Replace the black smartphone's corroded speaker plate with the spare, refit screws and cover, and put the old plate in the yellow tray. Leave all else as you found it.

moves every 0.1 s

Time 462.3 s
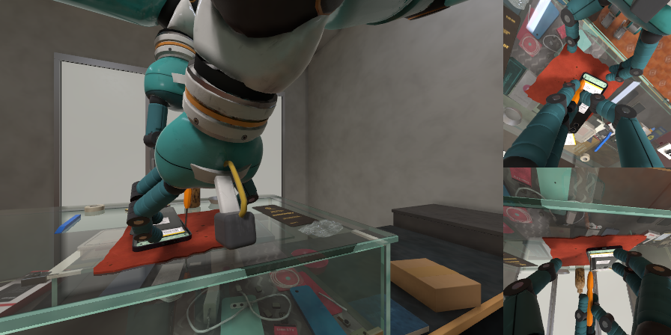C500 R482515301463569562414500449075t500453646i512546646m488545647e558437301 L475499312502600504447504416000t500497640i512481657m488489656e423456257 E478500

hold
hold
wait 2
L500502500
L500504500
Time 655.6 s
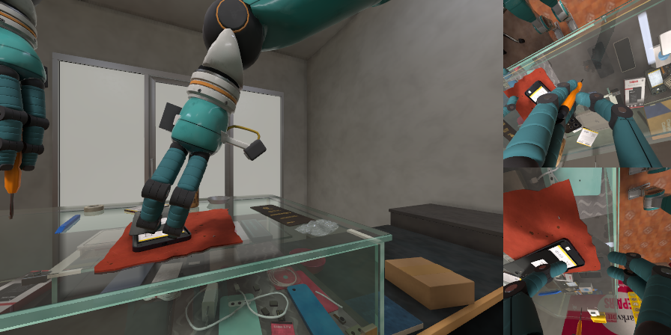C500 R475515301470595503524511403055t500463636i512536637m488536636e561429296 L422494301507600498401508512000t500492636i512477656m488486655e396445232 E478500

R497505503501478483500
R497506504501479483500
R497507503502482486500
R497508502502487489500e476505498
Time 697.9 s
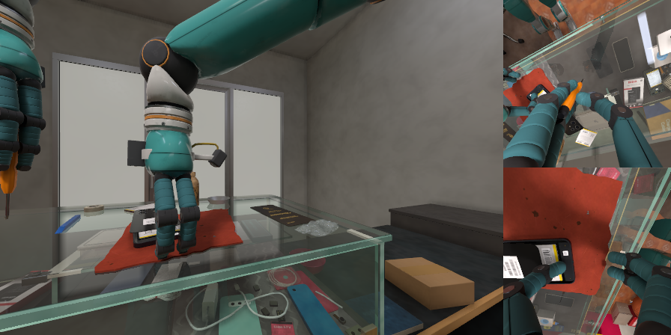C500 R471524304499600500560501420057t500462635i512536636m488536636e541435297 L422494301507600498401507512000t500493636i512477656m488486655e396446232 E478500

hold
hold
Rt500502501
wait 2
R501502499496500497500t500502500
R501500500493500494500
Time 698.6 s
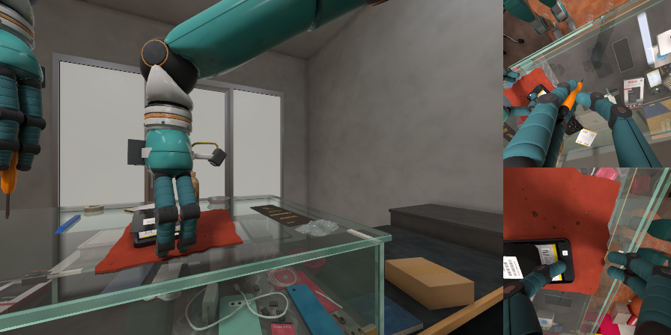C500 R471524304502600498560497420057t500461636i512536636m488536636e540436297 L422494301507600498401507512000t500492636i512477656m488486655e396446232 E478500

R501500500492500493500t500503500
R501499500492500494500
R501499500492500494500t500503500
R501499500491500494500e487510500
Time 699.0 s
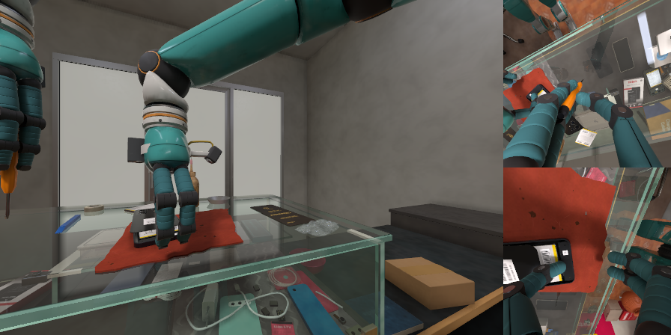C500 R471523304510599487559483421057t500462636i512536636m488536636e537440298 L422494301507600498401507512000t500492636i512477656m488486655e396445232 E478500

R500499500491500494500
R500499500492500494500t500504499
R501500499495500496500
hold
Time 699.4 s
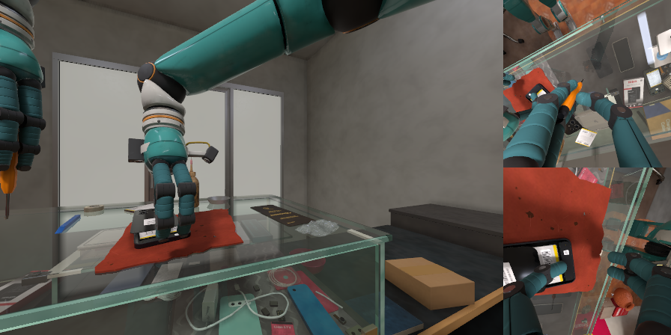C500 R471522305516596479558473423055t500463635i512536636m488536636e532444298 L422494301507600498401507512000t500493636i512477656m488486655e396445231 E478500

hold
Rt500502500
hold
hold
R500502499501500501500
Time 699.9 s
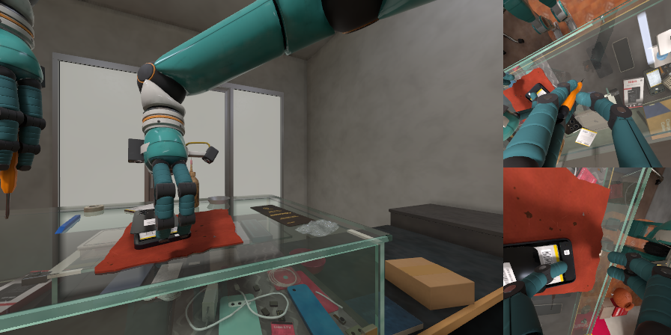C500 R471522304516596479558473423055t500464635i512536636m488536636e532444298 L422494301507600498401507512000t500493636i512477656m488486655e396445231 E478500

R500503499503500502500t500501500
R501503498504500503500
R501504498505500504500
R501504498505500504500t500500501
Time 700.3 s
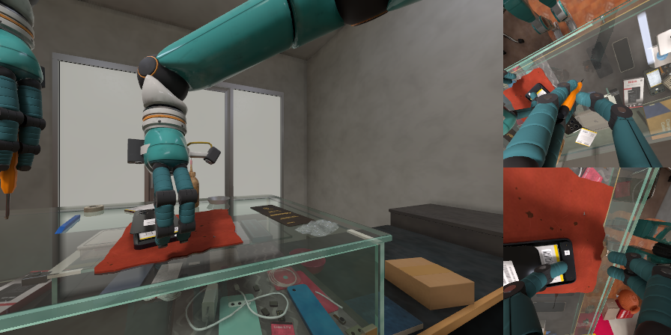C500 R471523304511598486559482421055t500464635i512536636m488536636e535441298 L422494301507600498401507512000t500492636i512477656m488486655e396446231 E478500

R502504497504500503500
R501503497502500502500
R501503498t500500501
R501503499500500500500
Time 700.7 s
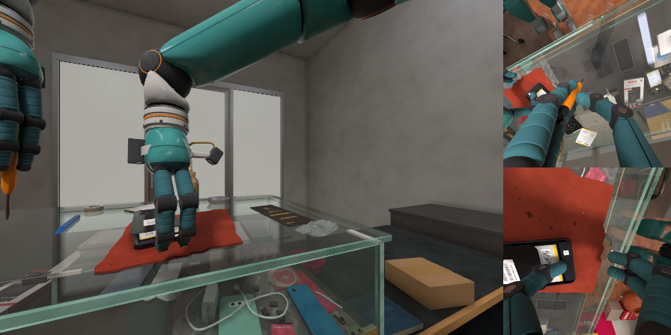C500 R472523304508599489559486421055t500463635i512536636m488536636e537439298 L422494301507600498401507512000t500492636i512477656m488486655e396446232 E478500

R501503498
R502503498
R502503498t500500501
hold
hold
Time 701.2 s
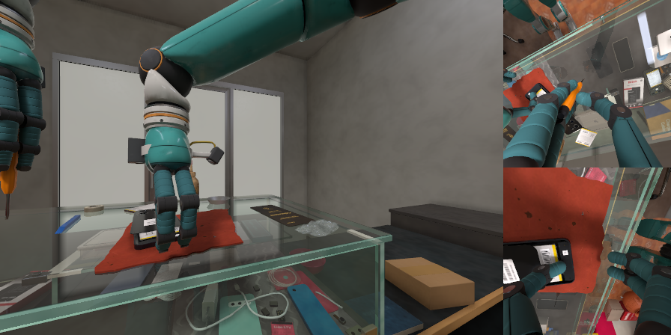C500 R472523304508599490559487421057t500462635i512536636m488536636e538439298 L422494301507600498401507512000t500493636i512477656m488486655e396446232 E478500

hold
R501502499497499497500
R501501499494499496500t500502500
R501501499493500495500
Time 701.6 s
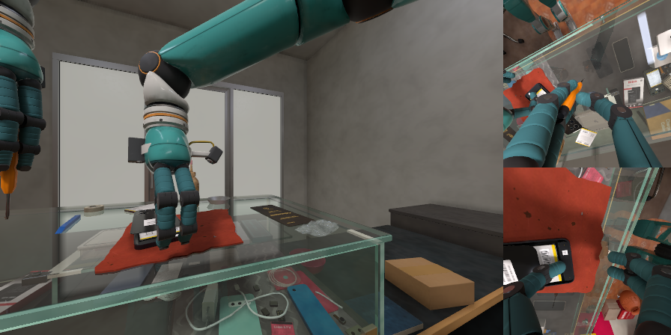C500 R472523304511598485559482422057t500461635i512536636m488536636e537440298 L422494301507600498401507512000t500492636i512477656m488486655e396446232 E478500

R501500499493500495500
R501500499494500495500t500503500e489507499
R501500499494500495500
R501500499493500495500t500504500
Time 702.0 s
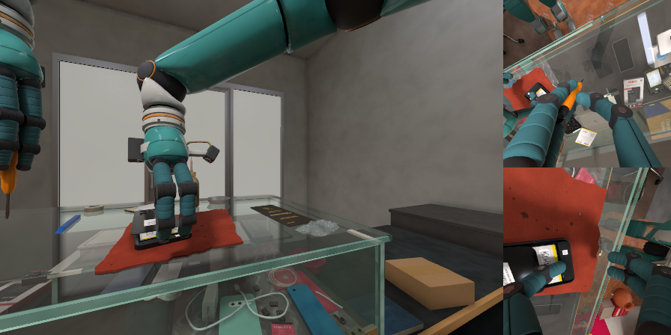C500 R472522303518596477558471423057t500462635i512536636m488536636e533443298 L422494301507600498401507512000t500492636i512477656m488486655e396445232 E478500

R500499499493500496500
R500500499494500496500t500504500
R501499499494499495500
R500499501494500495500e490516502
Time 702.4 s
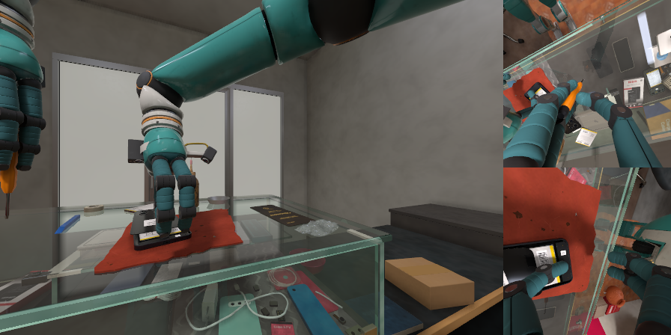C500 R472521303524592469556461427053t500465635i512536636m488536636e529448298 L422494301507600498401507512000t500493636i512477656m488486655e396445232 E478500

R499498501494500496500t500499500
Rt500498500
Rt500497500
Rt500498500
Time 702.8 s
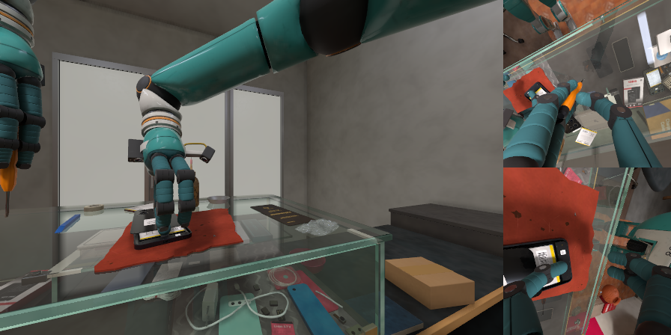C500 R472520303526590465554456428055t500463635i512536636m488536636e526451298 L422493301507600498401507512000t500493636i512477656m488486655e396445231 E478500

hold
hold
R501497500502500501500
R502494498505500504500
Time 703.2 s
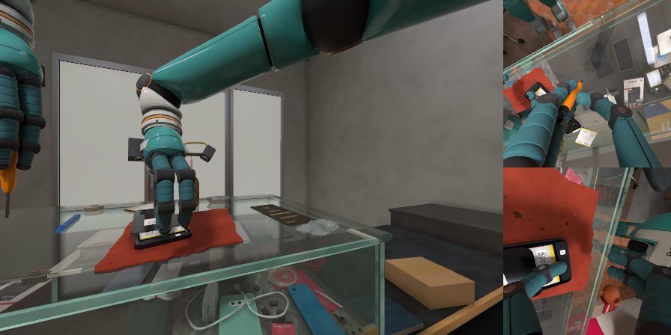C500 R472519303525591467555459427056t500463635i512536636m488536636e527450298 L422493301507600498401507512000t500492636i512477656m488486655e396445231 E478500

R503494496512500509500
R505498494519500513500
R506500492521501515500
R505500492519501515500
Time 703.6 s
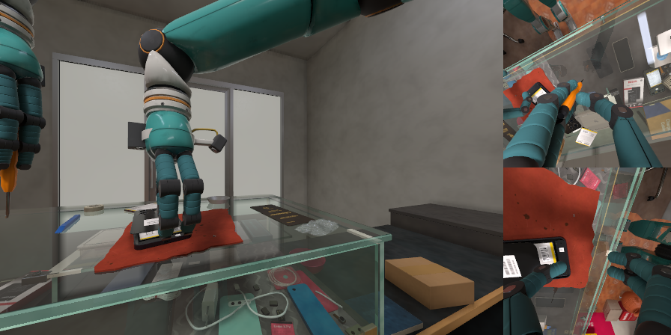C500 R474519301506600493560491420056t500463635i512536636m488536636e541438298 L422493301507600498401507512000t500492636i512477656m488486655e396445232 E478500

R503500494512500509500e518480493
Re504492496
R499500500
R500501501499500500500
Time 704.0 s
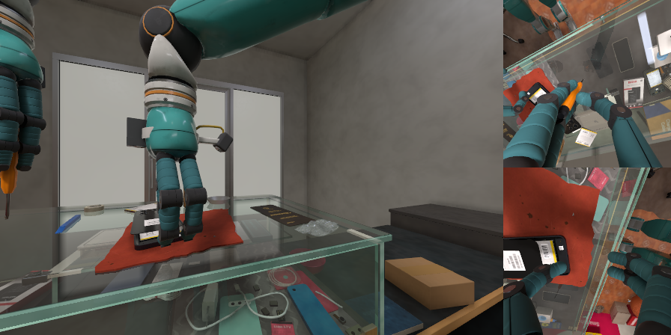C500 R474519300500600500560500420056t500463635i512536636m488536636e545433297 L422494301507600497401507512000t500493636i512477656m488486655e396445232 E478500

R500500500
hold
hold
hold
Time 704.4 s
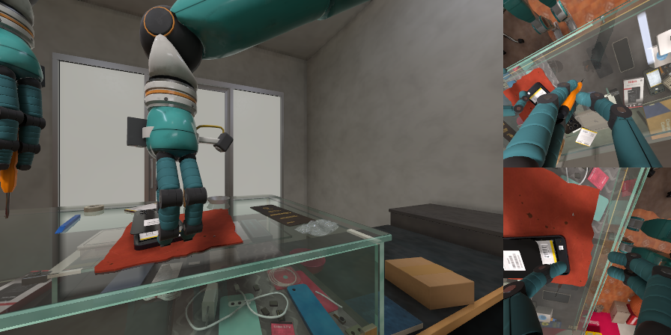C500 R474519300500600500560500420056t500463635i512536636m488536636e545433297 L422493301507600498401507512000t500493636i512477656m488486655e396445232 E478500

R502501498502500501500t500498503i500504506m500504506
R504501494504500502500t500491510i500508509m500508509
R505501492504500503500t500482510i500520509m500520509
R506501493504500503500t500476506i500520505m500520505
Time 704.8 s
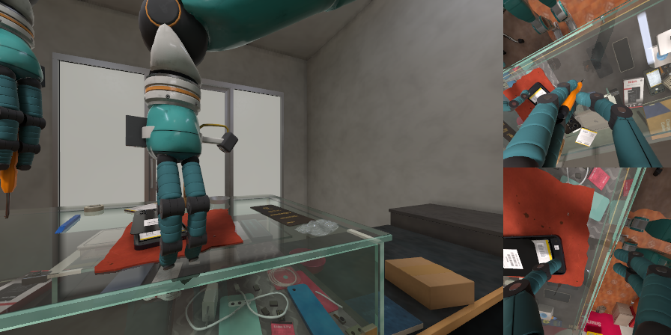C500 R476519298497600505560506420085t500449645i512551646m488551646e547431296 L422493301507600498401507512000t500492636i512477656m488486655e396445232 E478500

R505501493504500503500t500479502i500520502m500520502
R504502493504500503500t500487500i500513500m500513500
R504503495504500503500e504491494
R503504496505500504500
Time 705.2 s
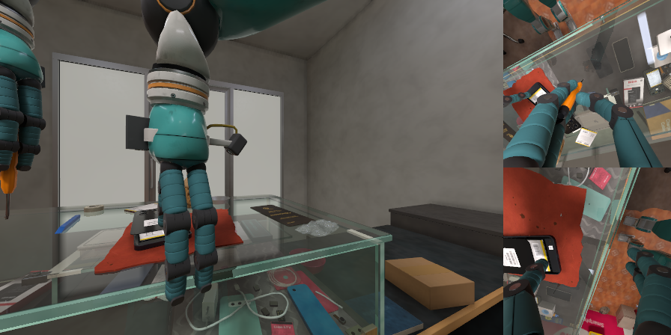C500 R478520296492599512560514421118t500432646i512567647m488567647e550428294 L422494301507600498401507512000t500492636i512477656m488486655e396446231 E478500

R502505497506500504500
R502507498506500504500
R500507500507500505500
R500508500507500505500
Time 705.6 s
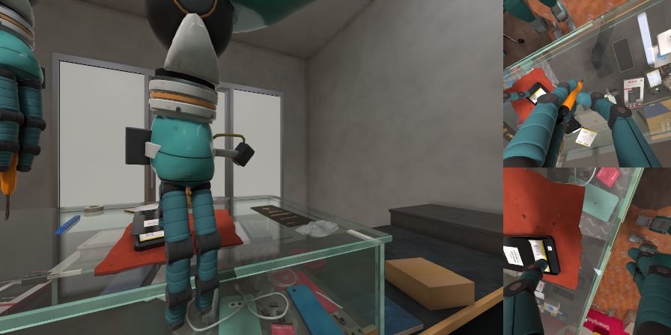C500 R478523295484596521558526423119t500431646i512567647m488567647e550425292 L422494301507600498401507512000t500493636i512477656m488486655e396446231 E478500

R500508500507500505500
R500508500507500505500e494494494
R500508500507500505500e493494494
R500507500506500504500e493496495
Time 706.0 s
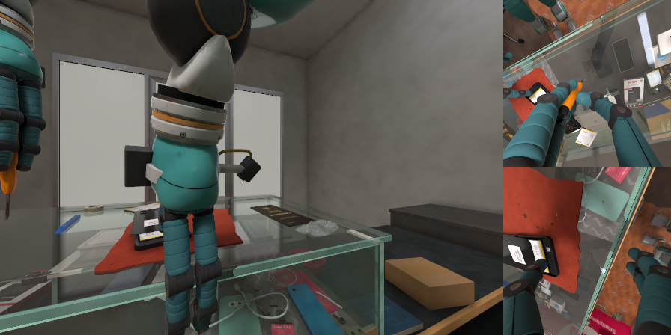C500 R478527296477592531556538426119t500431646i512567647m488567647e548423290 L422494301507600498401507512000t500493636i512477656m488486655e396446232 E478500

R500504500503500503500
hold
R500501500500500500500
R500500500
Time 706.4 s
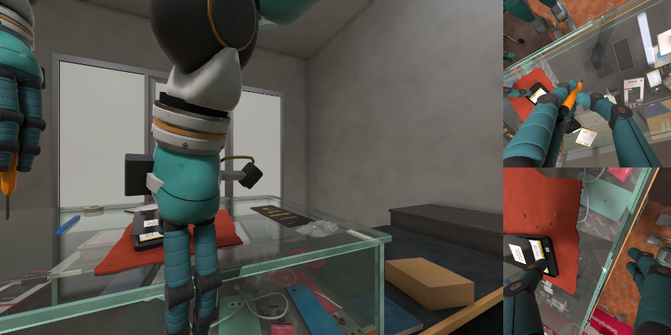C500 R478527296475591532555541427119t500431646i512567647m488567647e547423289 L422494301507600498401507512000t500492636i512477656m488486655e396446231 E478500

hold
hold
R500502500
R501504500
R501505500
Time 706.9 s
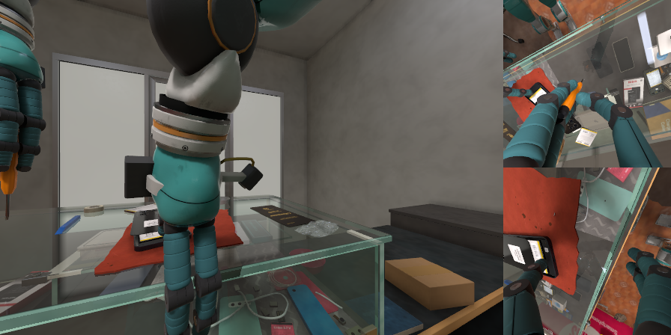C500 R478528296475591532555541427119t500431646i512567647m488567647e546423289 L422494301507600498401507512000t500493636i512477656m488486655e396446231 E478500

R501504499
R501504499
R501504500
R500503500
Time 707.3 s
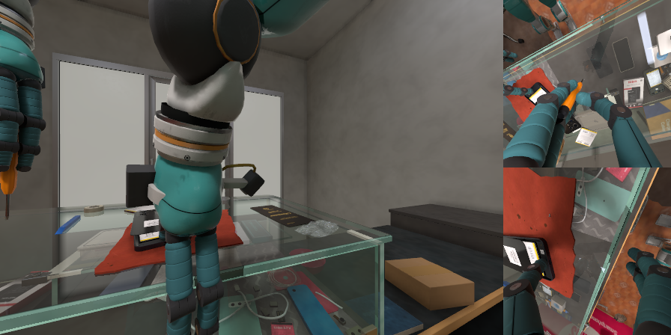C500 R478530296475591532555541427119t500431646i512567647m488567647e546424290 L422494301507600498401507512000t500493636i512477656m488486655e396446231 E478500

hold
Rt500501500
hold
Rt500502500
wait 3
Rt500503501
R500501501
hold
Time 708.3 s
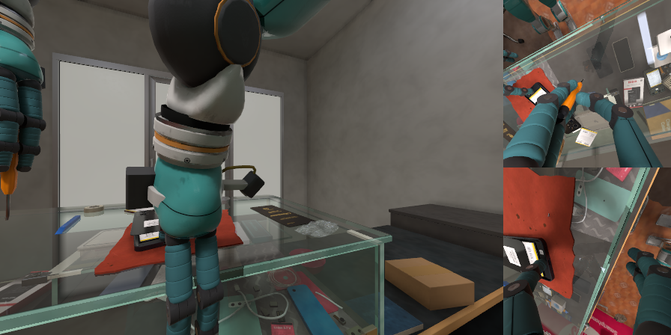C500 R478530296475591533555541427119t500431645i512567647m488567647e546424290 L422494301507600498401507512000t500492636i512477656m488486655e396446231 E478500

R499501501
hold
Rt500503502
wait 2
R500501501
hold
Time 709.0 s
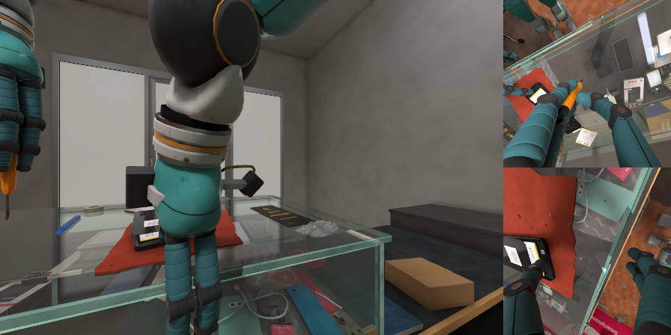C500 R478530296475591533555541427118t500432646i512567647m488567647e546424290 L422494301507600498401507512000t500493636i512477656m488486655e396446232 E478500

R499502501
R499502501t500502500
hold
hold
R500502501
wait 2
R499502501t500501500
R499502502
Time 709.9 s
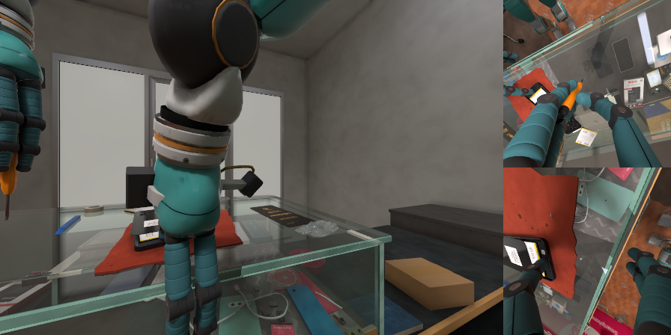C500 R478530296475591533555541427118t500432646i512567647m488567647e545424290 L422494301507600498401507512000t500493636i512477656m488486655e396446232 E478500

hold
hold
R499501502
Rt500500501
R499502502
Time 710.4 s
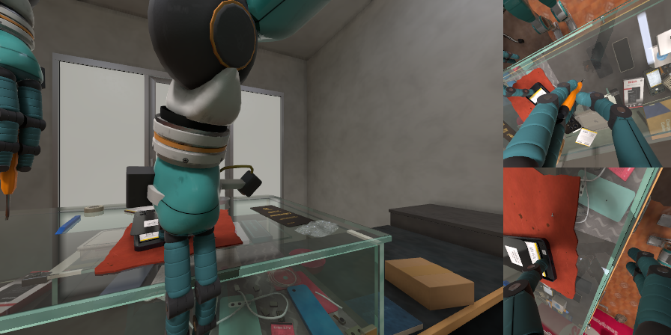C500 R478530297475591533555541428118t500432645i512567647m488567647e545424290 L422494301507600498401507512000t500493636i512477656m488486655e396446232 E478500

hold
hold
R500497500 L512501503
R501491500499501500500 L525501505
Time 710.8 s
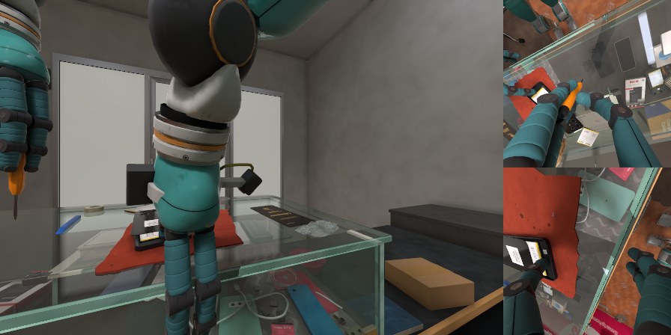C500 R478529296475591533555541427118t500432646i512567647m488567647e546424290 L426494302507600498401507512000t500492636i512477656m488486655e397446232 E478500

R502484500496507506500 L531501505
R504479501492514512500t500499500 L530501505
R503478502490518516500t500499499e534497503 L530501505
R501481503489519517500e531500503 L530502505
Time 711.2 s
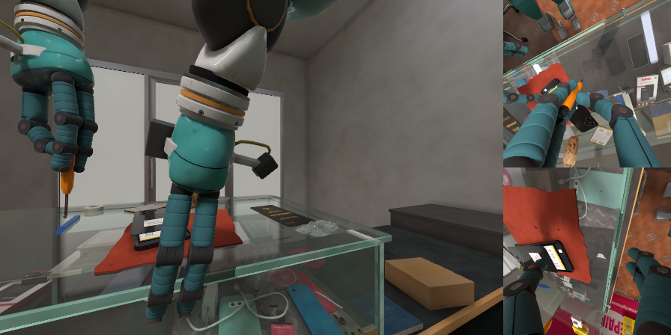C500 R478520297465589529530540413119t500431646i512567647m488567647e556422290 L439494304507600498401507512000t500492636i512477656m488486655e402444238 E478500

R499488504489519518500e527506506 L529502505
R498493505490519518500 L529500505
R498498504489519517500 L530501505
R496498505489519517500 L529502505e518496511
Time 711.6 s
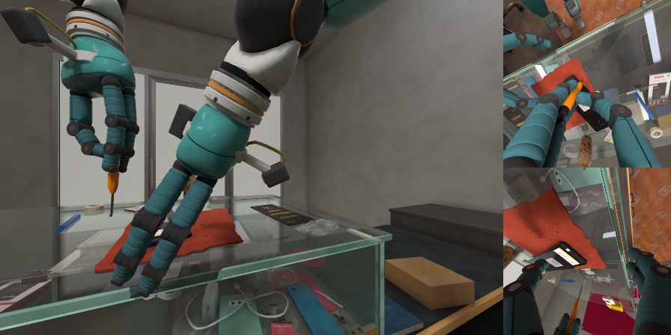C500 R477517299450583527494527404119t500431645i512567647m488567647e567426294 L452495306507600498401507512000t500493636i512477656m488486655e408444243 E478500

R496499505489520518500 L525504505
R495499505490520518500 L520505504
R495501505490520517500 L513510502
R495499505490518516500 L506510501
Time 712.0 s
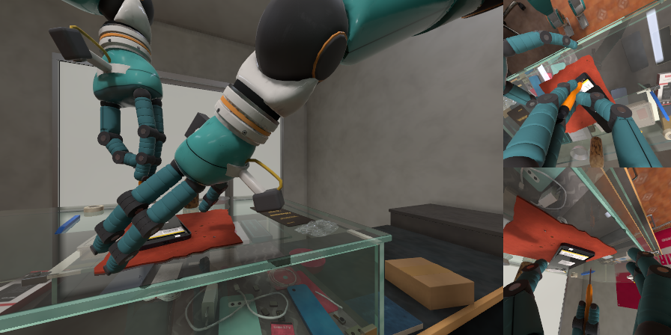C500 R474516301439572531461506408119t500431645i512567647m488567647e574437300 L460498308507600497401507512000t500493636i512477656m488486655e414444247 E478500

R497499503494511511500 L502511500
R499500501498504504500 L500511500
L500508500
hold
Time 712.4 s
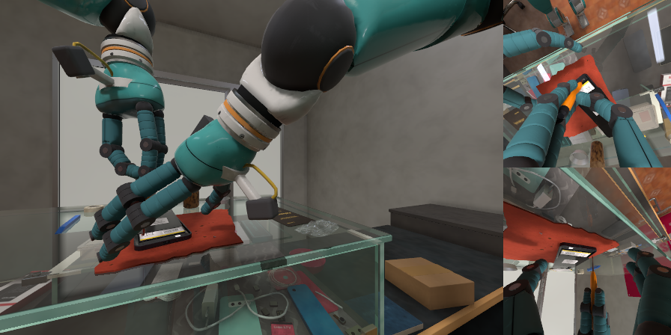C500 R473516301436570533455500411119t500431645i512567647m488567647e576442302 L460502308507600498401508512000t500492636i512477656m488486655e413446247 E478500

hold
hold
hold
L500501500
L500503500
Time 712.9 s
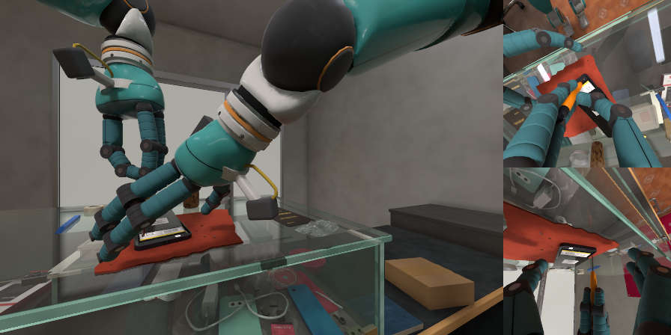C500 R473516301436570533455500411119t500431645i512567647m488567647e576442302 L460502308507600498401508512000t500493636i512477656m488486655e413446247 E478500

L500504499
L501504499
L500503500
L500502500
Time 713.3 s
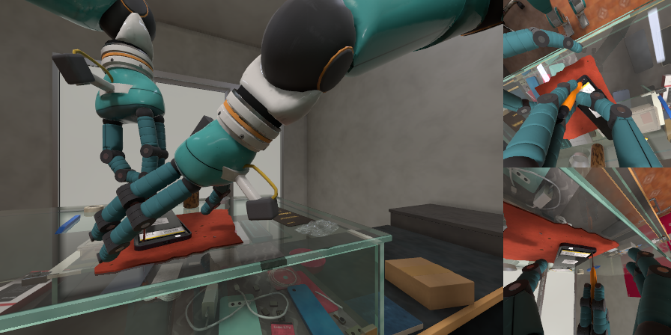C500 R473516301436570533455500411119t500431645i512567647m488567647e576442302 L460504307507600498401508512000t500493636i512477656m488486655e413447247 E478500

L500502500
hold
L500501500
hold
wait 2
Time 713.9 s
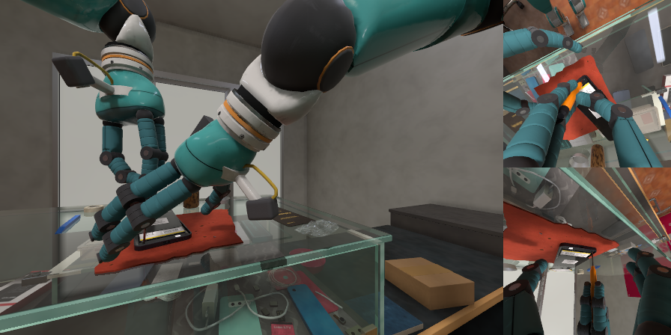C500 R473516301436570533455500411119t500431645i512567647m488567647e576442302 L460504307507600498401508512000t500492636i512477656m488486655e413447248 E478500

hold
hold
hold
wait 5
L501500500
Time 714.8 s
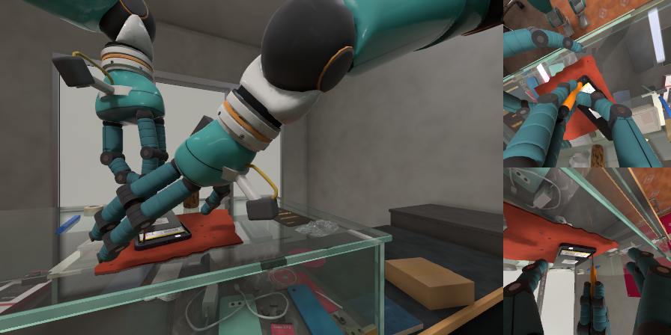C500 R473516301436570533455500411119t500431645i512567647m488567647e576442302 L460504307507600498401508512000t500493636i512477656m488486655e413447248 E478500

hold
hold
hold
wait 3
L501500501
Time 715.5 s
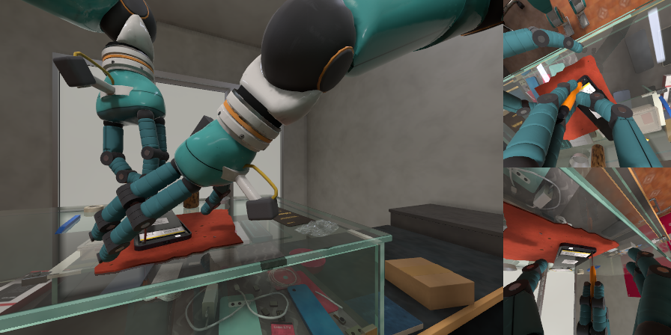C500 R473516301436570533455500411119t500431645i512567647m488567647e576442302 L460504307507600498401508512000t500492636i512477656m488486655e413447248 E478500

L502500502
L503500502
L503499502
L503499502
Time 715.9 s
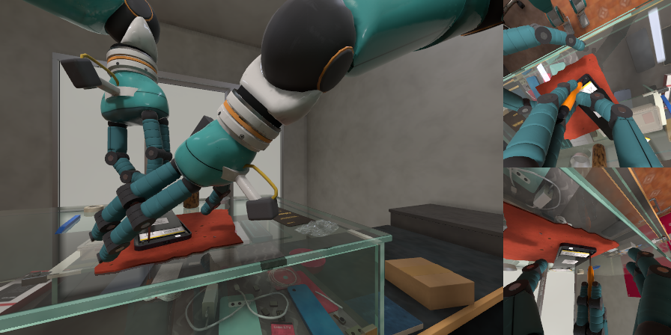C500 R473516301436570533455500411119t500431645i512567647m488567647e576442302 L461504308507600498401508512000t500493636i512477656m488486655e414447248 E478500

L504499502
L503499502
hold
hold
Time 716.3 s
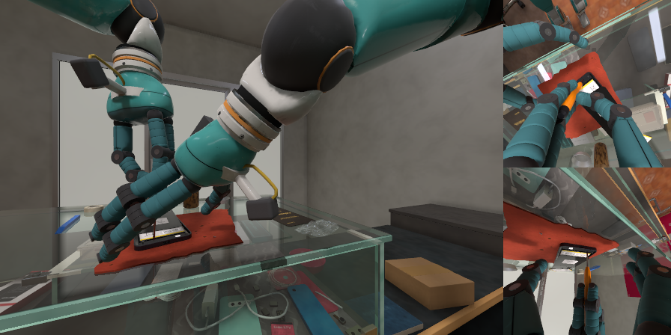C500 R473516301436570533455500411119t500431645i512567647m488567647e576442302 L463504309507600498401508512000t500493636i512477656m488486655e415447249 E478500

hold
hold
L504499503
L509497507
L513498510
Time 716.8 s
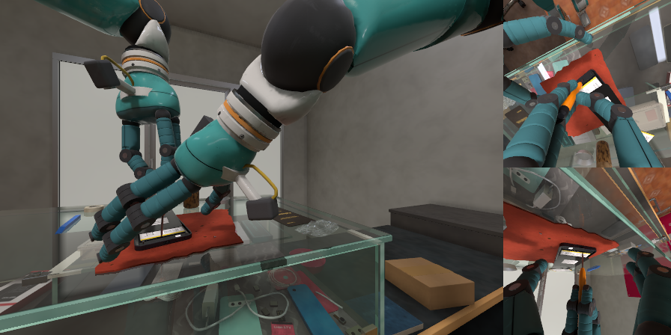C500 R473516301436570533455500411119t500431645i512567647m488567647e576442302 L465503311507600498401508512000t500492636i512477656m488486655e417447250 E478500

L513500512
L513501512
L512500511
L508500507
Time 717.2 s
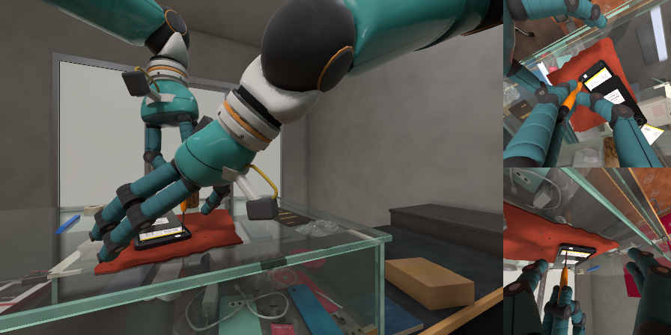C500 R473516301436570533455500411119t500431645i512567647m488567647e576442302 L470503316507600497401508512000t500492636i512477656m488486655e425448254 E478500

hold
hold
hold
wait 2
L500501500
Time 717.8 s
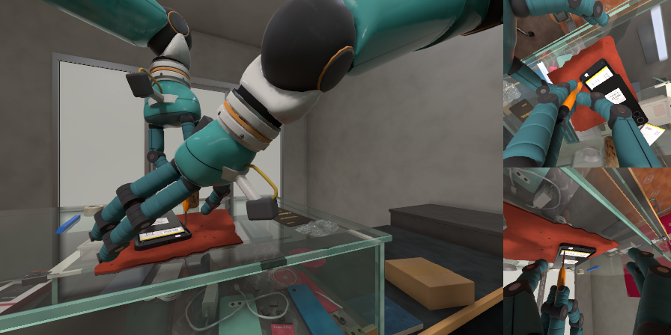C500 R473516301436570533455500411119t500431645i512567647m488567647e576442302 L471503316507600498401508512000t500493636i512477656m488486655e425448255 E478500

L500502499
L500502499
L500502499
hold
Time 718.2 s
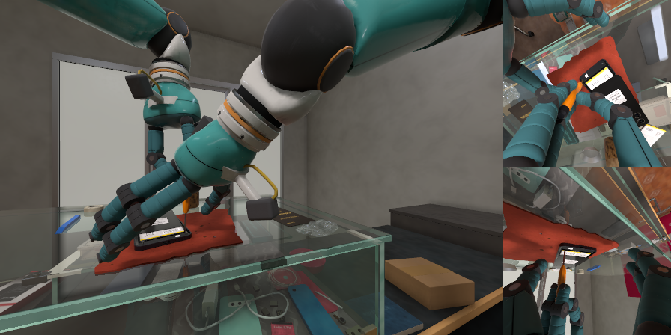C500 R473516301436570533455500411119t500431645i512567647m488567647e576442302 L471504316507600498401508512000t500492636i512477656m488486655e425448255 E478500

hold
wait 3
L501500500
hold
L501500500
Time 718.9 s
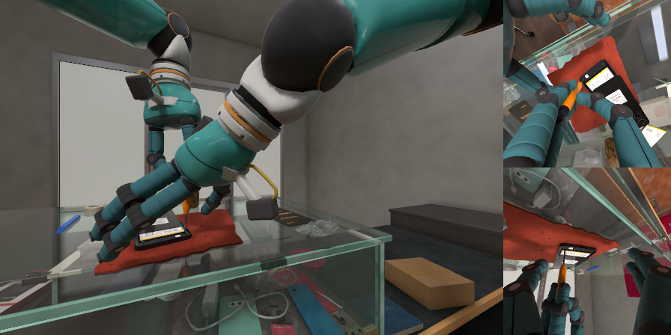C500 R473516301436570533455500411119t500431645i512567647m488567647e576442302 L471504316507600497401508512000t500493636i512477656m488486655e425448255 E478500

hold
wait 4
L500501500
hold
L500501501
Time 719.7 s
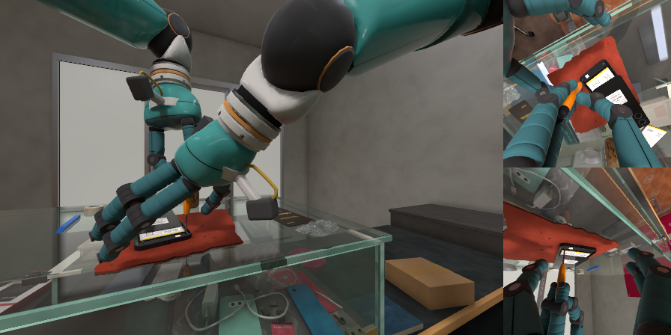C500 R473516301436570533455500411119t500431645i512567647m488567647e576442302 L471504316507600498401508512000t500492636i512477656m488486655e425448255 E478500

L500501500
L500501500
hold
hold
hold
